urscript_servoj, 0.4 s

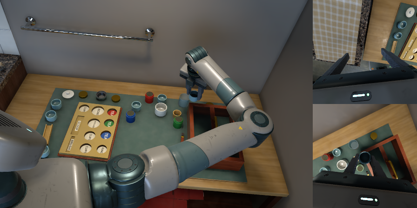R joints 72 81 -66 99 -106 91 -111, 537 -648 173, 16 -21 -96, -80 -60 0, 46. L joints 99 42 -82 90 -84 104 -131, 648 274 280, 0 0 -100, 0 -100 0, 128. Torso joints 687. Base. Camera -227 -185 1015, 64 -24 -73, -27 -96 8
servoj([1.2625, 1.4222, -1.1552, 1.7315, -1.8544, 1.5931, -1.9397]) # right
rq_move(162) # right
servoj([1.7203, 0.7289, -1.4303, 1.5679, -1.4582, 1.8104, -2.2810]) # left
rq_move(0) # left
set_torso([0.687])
set_base([0.000, 0.000, 0.0000])

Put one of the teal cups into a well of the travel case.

servoj([1.2812, 1.3154, -1.2003, 2.0136, -1.8600, 1.6876, -1.5680]) # right
rq_move(182) # right
servoj([1.7197, 0.7290, -1.4305, 1.5690, -1.4590, 1.8093, -2.2804]) # left
set_base([0.000, 0.000, -0.0006])
